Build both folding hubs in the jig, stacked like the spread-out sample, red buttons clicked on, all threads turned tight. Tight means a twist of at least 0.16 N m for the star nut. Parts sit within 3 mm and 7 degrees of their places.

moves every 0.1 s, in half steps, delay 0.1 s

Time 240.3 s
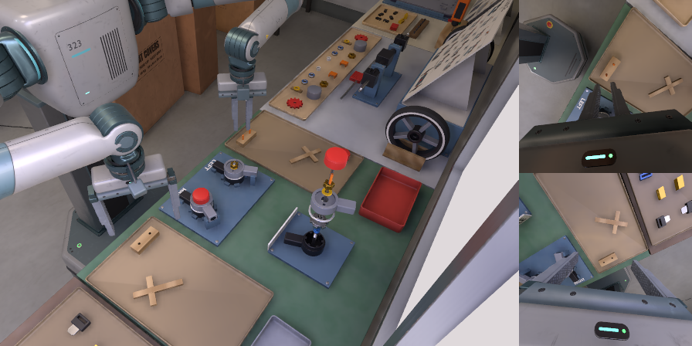C547 R443675372500600500406500467128e372602325 L493690470500600499599500510024e529609545

L501538529
L500528512
L499514506
hold
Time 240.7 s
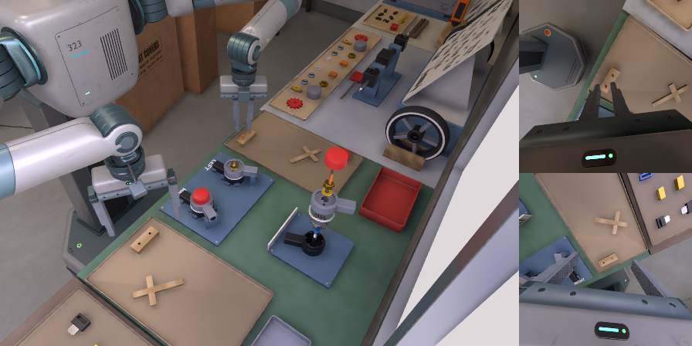C547 R443675371500600500406500467128e372602325 L494696475500600500600500506024e528613552

hold
hold
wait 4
L498504500500500500493
L498512500
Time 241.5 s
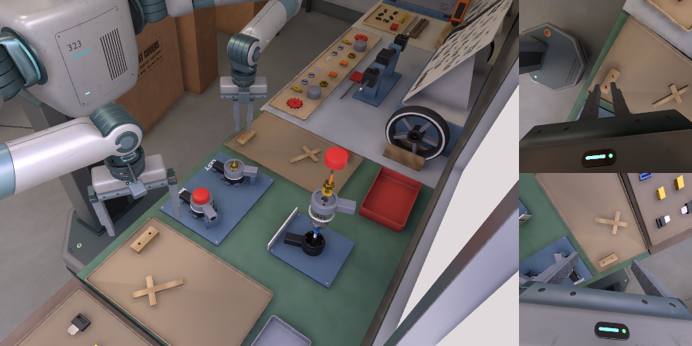C547 R443675371500600500406500467128e372602325 L494696475500600500600500506024e528614552

L498524502
L498530502
L500528502
L500520500
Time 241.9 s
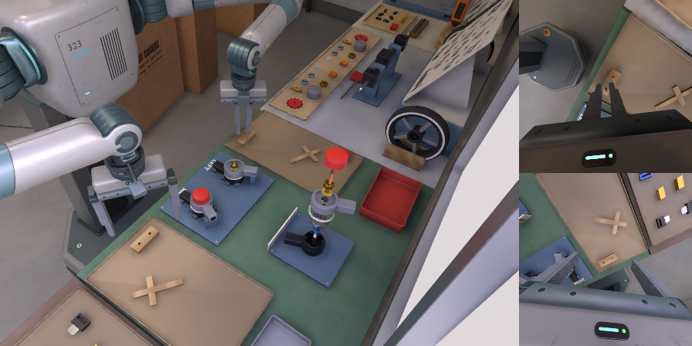C547 R443675371500600500406500467128e372602325 L494701475500600500600500506017e528616551

hold
hold
L498500502
L498498502500500500483
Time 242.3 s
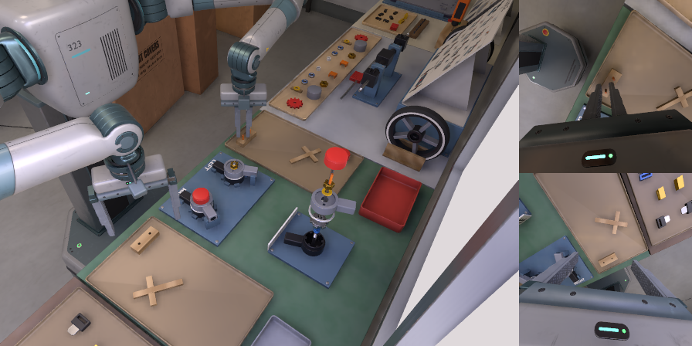C547 R443675371500600500406500467128e372602325 L494702475500600500600500506017e528617551

hold
hold
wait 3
L498488502
L498470502
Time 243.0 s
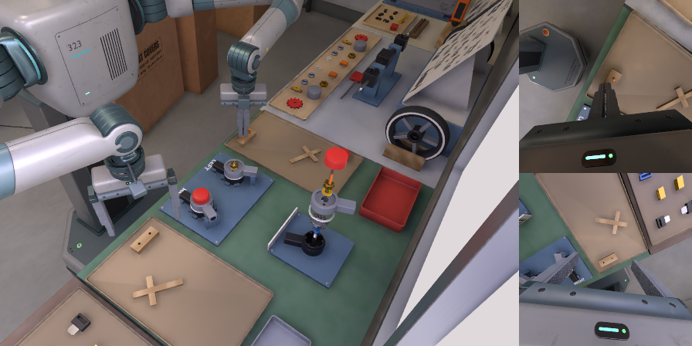C547 R443675371500600500406500467128e372602325 L494702475500600500600500506004e528617551

L498436500
L499408494
L496400475500504500500
L493410448500510500500e503440446
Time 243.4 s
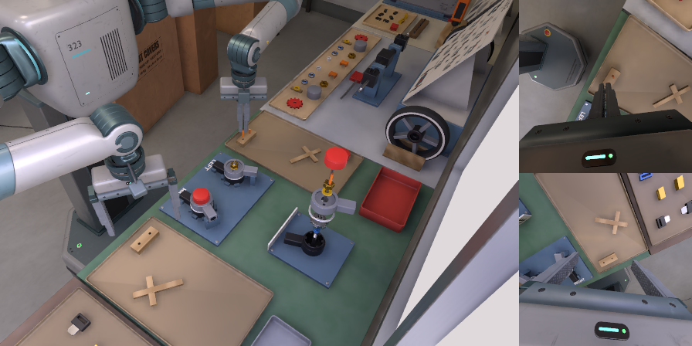C547 R443675372500600500406500467128e372602325 L494695475500600500600500506004e528613552

L489438411500518500500e509452400
L486464382500524500500e510466368
L484486367500526500500
L484496369500526500500
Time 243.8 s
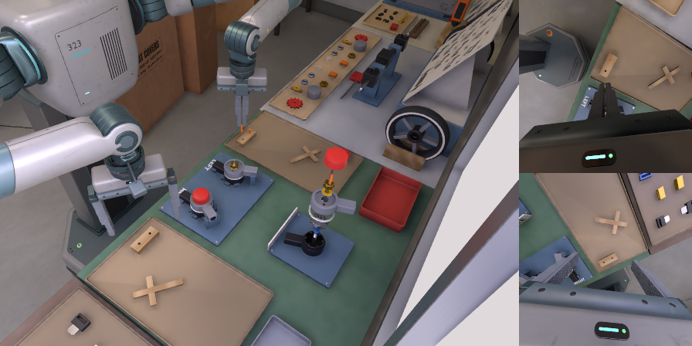C547 R443675372500600500406500467128e372602325 L493683464500600500600500498004e529605540

L485500388498522500500
L487502412498518500500
L492512442
L496522467498508500500
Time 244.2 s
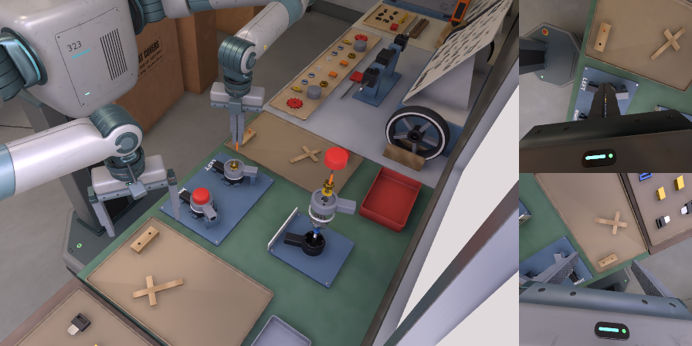C547 R443675371500600500406500467128e372602325 L491683444500600501599500485004e528605518

L499530484
L499528494
L498520500
L498512502
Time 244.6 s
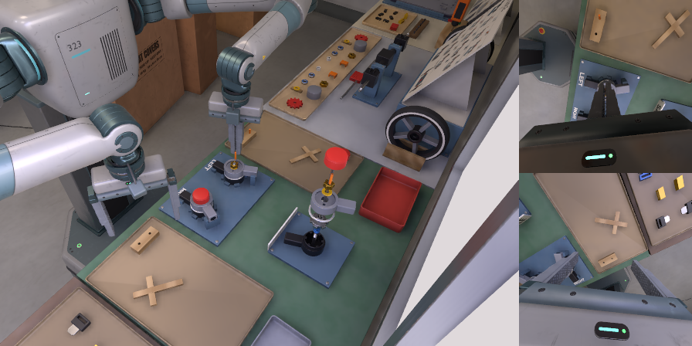C547 R443675371500600500406500467128e372602325 L490687441500600500598500482004e529607515

hold
hold
L500500502
hold
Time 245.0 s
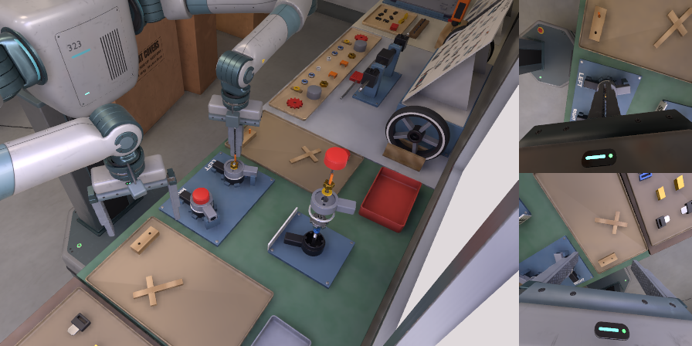C547 R443675371500600500406500467128e372602325 L490689441500600500598500482004e529608515

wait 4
L498500500
L498504500
L498510500
L500516500e501506496
L500522502
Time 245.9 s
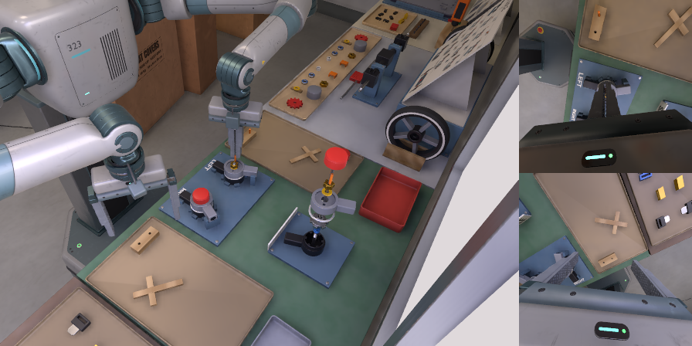C547 R443675371500600500406500467128e372602325 L490690440500600500598500482004e529609515

L500520502
L500514502
L498508502
hold
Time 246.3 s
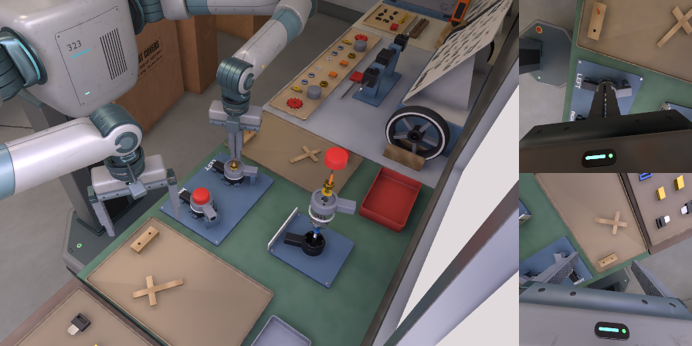C547 R443675371500600500406500467128e372602325 L490693440500600500598500482004e529610514

hold
L500498502
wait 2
L500498502500500500510
L500498502500500500508
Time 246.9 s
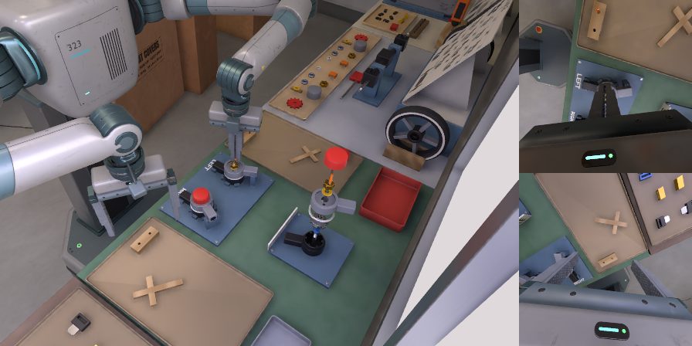C547 R443675371500600500406500467128e372602325 L490693440500600500598500482004e529610514

hold
hold
L498494502
L498484502
L500472510500490500500
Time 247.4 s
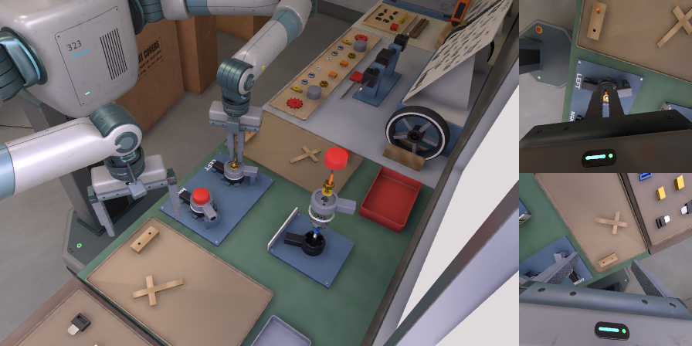C547 R443675371500600500406500467128e372602325 L490693440500600500598500482012e529610514

L502464525500474500500
L507466552500446500500
L513478581500412500500
L516488606500384500500e503490612
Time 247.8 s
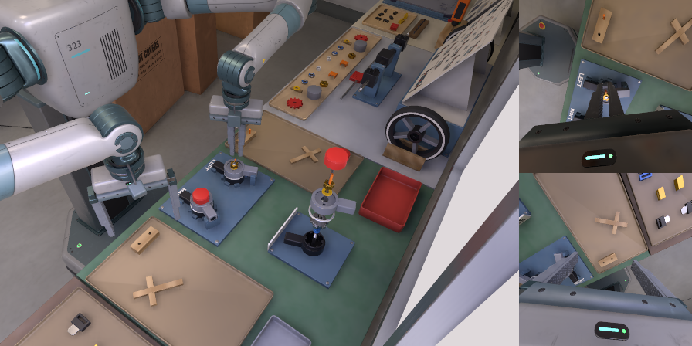C547 R443675371500600500406500467128e372602325 L491689443500600500600500493012e529608517

L518496623500364500500e499496628
L519498629500358500513e491494636
L519500629500356500500
L518508621500368500500
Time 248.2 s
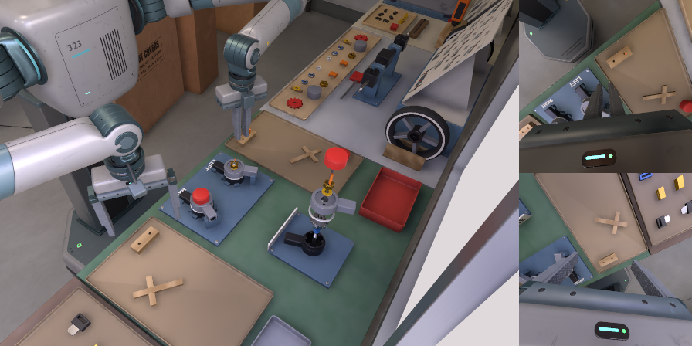C547 R443675371500600500406500467128e372602325 L494687460500600500583500556025e529606536

L515522604502386500500
L511536579502412500500
L505546552502442500500
L503542529502466500500
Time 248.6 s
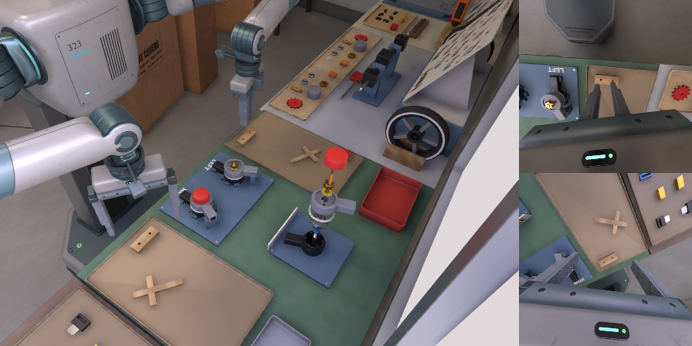C547 R443675372500600500406500467128e372602325 L496690477500600499532501595025e526609556

L500532514
L499518506
hold
hold
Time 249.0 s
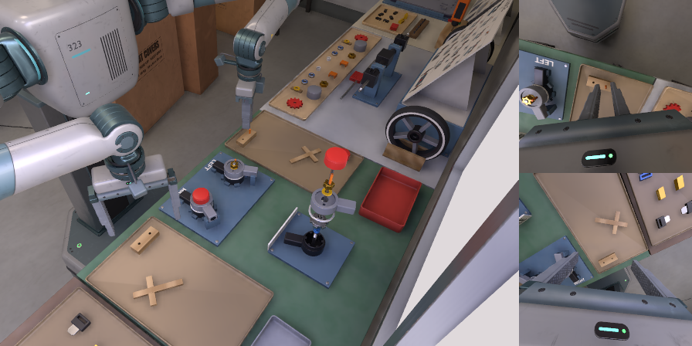C547 R443675371500600500406500467128e372602325 L497696481499600500517500599025e526613559

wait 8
L498498500
hold
hold
L496506499498500498492
L496512501
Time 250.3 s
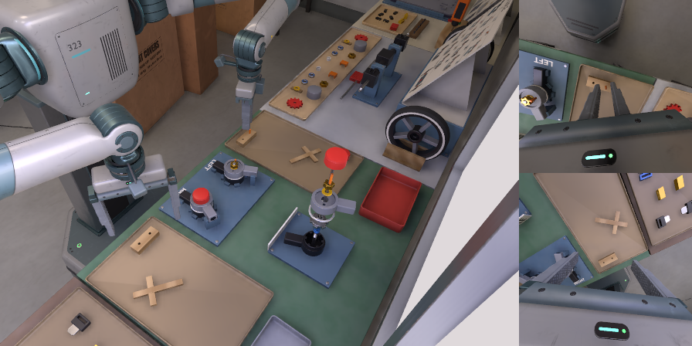C547 R443675372500600500406500467128e372602325 L497696481499600500517500598025e526613559

L496524501500500500500
L498530502500500500500
L500528500
L498520500e503504494
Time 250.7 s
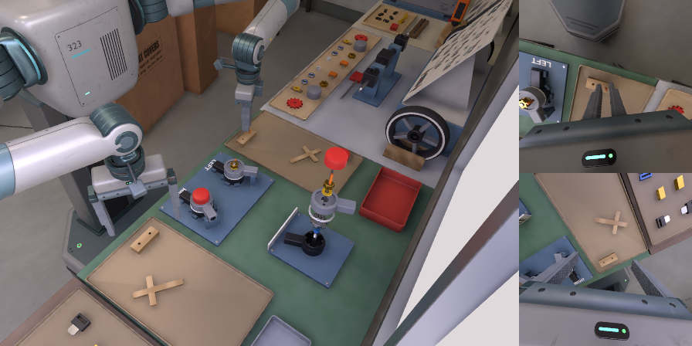C547 R443675372500600500406500467128e372602325 L497699481500600500517500598017e526615558

Le501498494
hold
hold
L498498502500500500483
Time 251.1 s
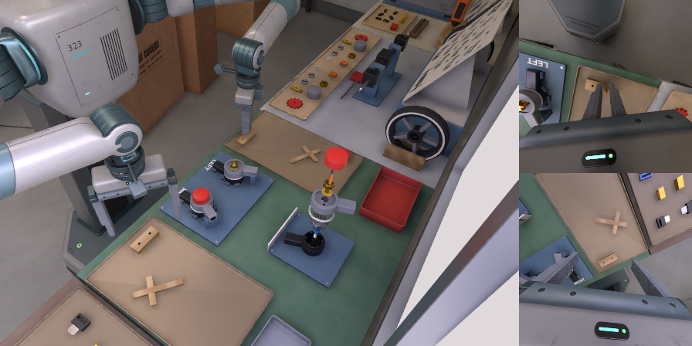C547 R443675372500600500406500467128e372603325 L497702480500600500517500598017e526616558

hold
hold
hold
hold
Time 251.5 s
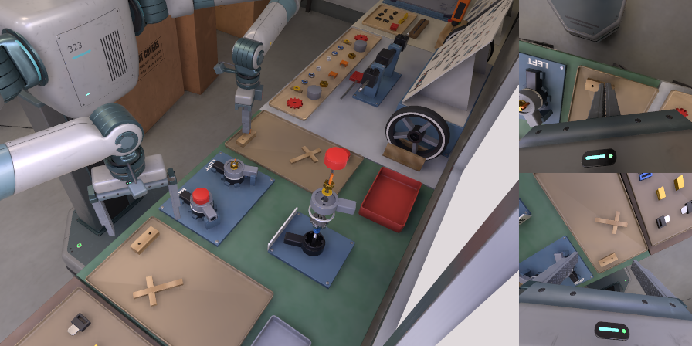C547 R443675371500600500406500467128e372603325 L497702481500600500517500598004e526615558

hold
L500486502
L500468500
L498430498500498500500
L497402491500492500500
L493396468500472500500
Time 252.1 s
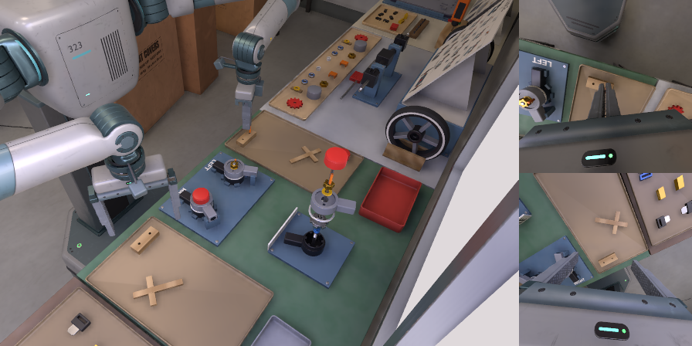C547 R443675372500600500406500467128e372603325 L497694480500600500516500599004e526611558

L488412439500448500500
L482444404500418500500e518450385
L477470374500394500500e519460351
L474488354500374500500e515468330
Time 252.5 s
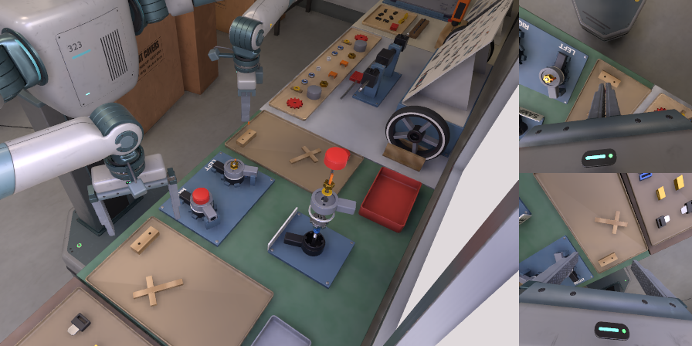C547 R443675372500600500406500467128e372603325 L495684471500600500488500599004e527605551

L470496341500364500500e506478322
L470498341498362500500e495484327
L471498347498368500500e486484341
L476498368498384500500
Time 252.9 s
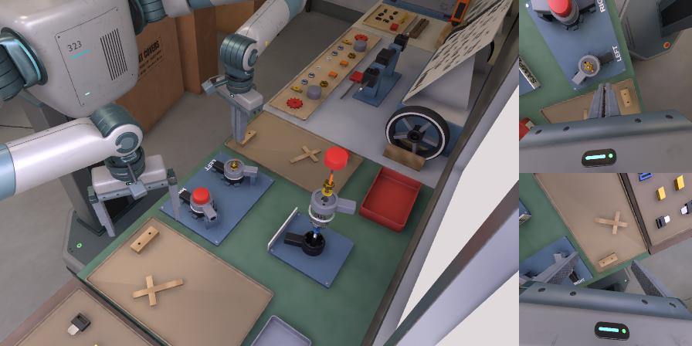C547 R443675371500600500406500467128e372602325 L491683443500600501420499560004e528599518

L480500393498404500500
L486508425498432498500
L492520454498456500500
L496528477
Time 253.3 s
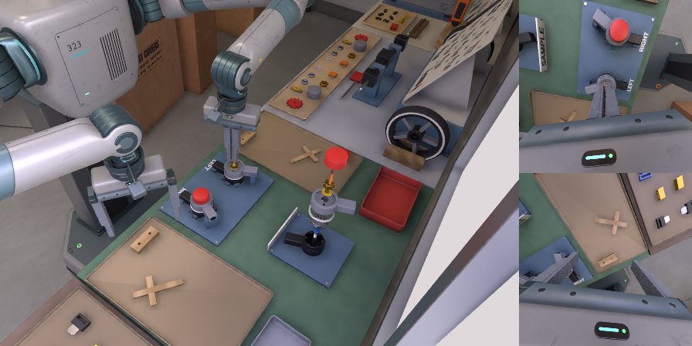C547 R443675371500600500406500467128e372602325 L488683430500600501403500523004e525598505

L499530492498490500500
L500524498
L500516502
hold
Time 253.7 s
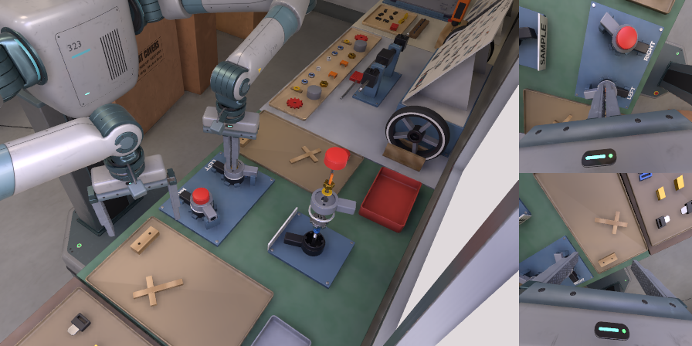C547 R443675371500600500406500467128e372602325 L488688427500600500401500517004e525601501

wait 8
L499500504
hold
hold
L501500504
L501500506
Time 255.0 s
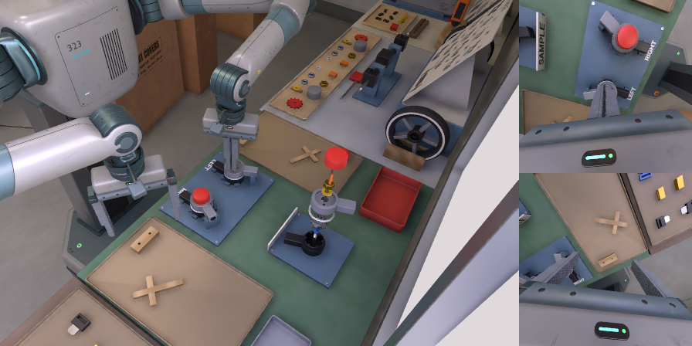C547 R443675371500600500406500467128e372602325 L488689428500600500401500517004e525602501

L501504506
L499508506
L499516504
L500522502
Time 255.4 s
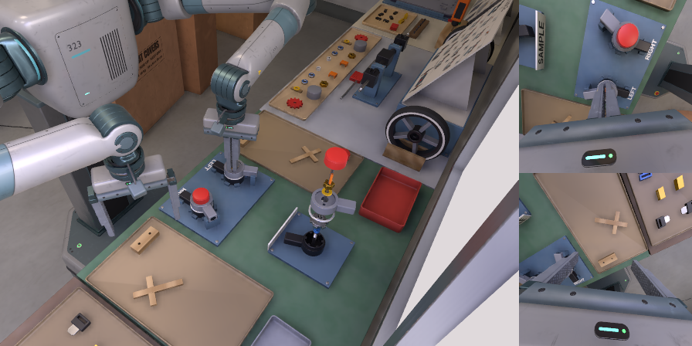C547 R443675371500600500406500467128e372602325 L488690428500600500401500517004e525603502

L500520502
L500514502
hold
L500502502
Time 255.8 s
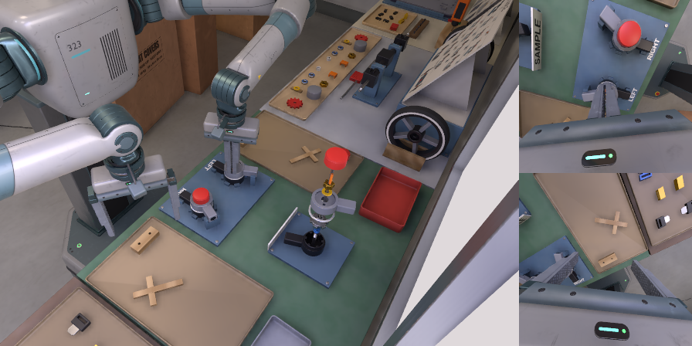C547 R443675371500600500406500467128e372602325 L488693428500600500401500517004e525604502

hold
hold
L500500502500500500510
L500500502500500500508
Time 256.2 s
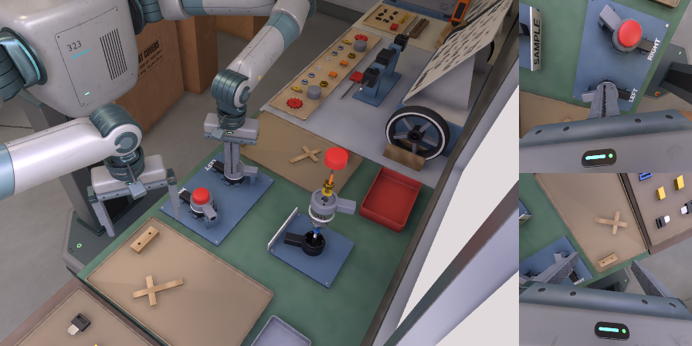C547 R443675371500600500406500467128e372602325 L488693428500600500401500517014e526605501

hold
hold
L498492502
L498482502
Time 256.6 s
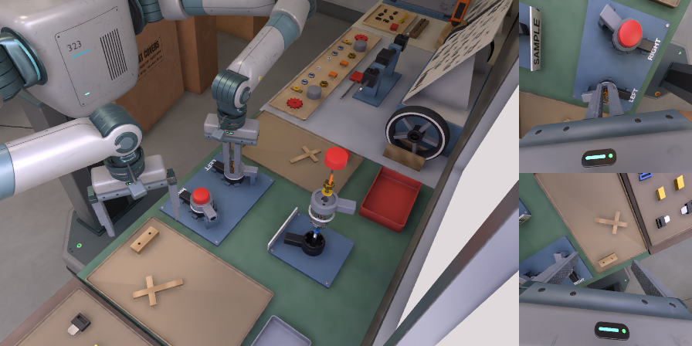C547 R443675371500600500406500467128e372602325 L488693428500600500401500517012e526605501

L507472505
L522464512500504500500
L553468523500508500500e508486546
L591476540500514500500e513492569
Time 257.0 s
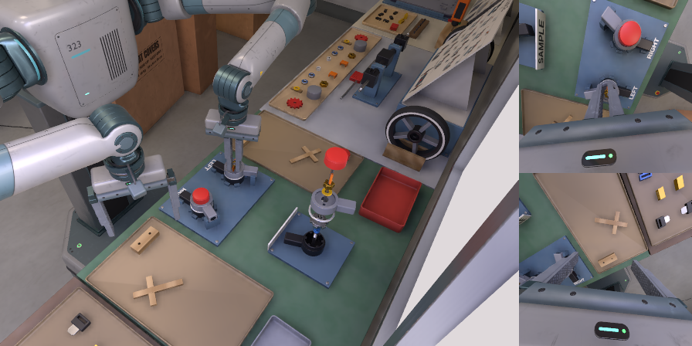C547 R443675371500600500406500467128e372602325 L490690429500600500402500517012e526603503

L627488552500518500500e517502592
L652494562500522500500
L663498566500524500500
L667498569500526500500
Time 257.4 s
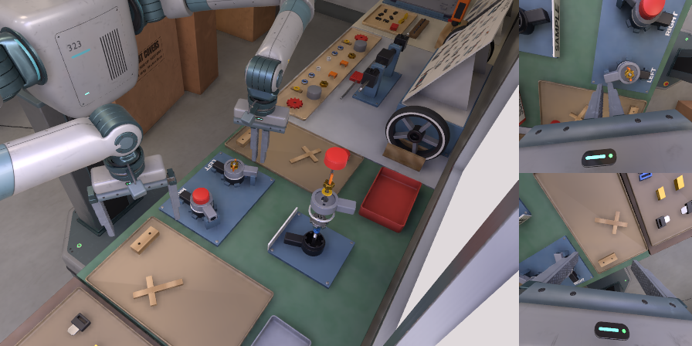C547 R443675371500600500406500467128e372602325 L509687436500600500404500527012e528602515

L669498569500526498540e507522580
L671498570500526498540e503516565
L671498570498526498534e501514551
L671498570500526498500
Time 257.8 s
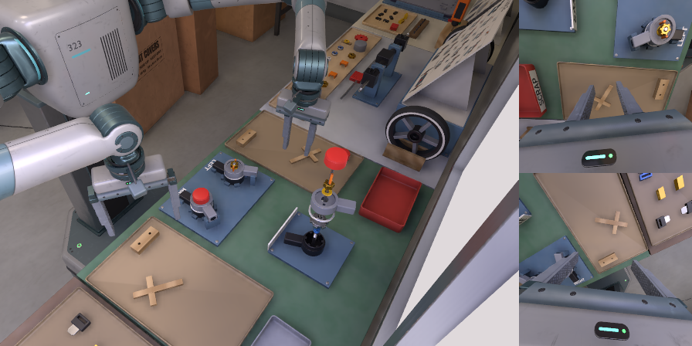C547 R443675371500600500406500467128e372602325 L536687446499600500408499540063e529606529

L663500566500524498500
L650504562500522498500
L625518552500520498500
L595538540500516498500
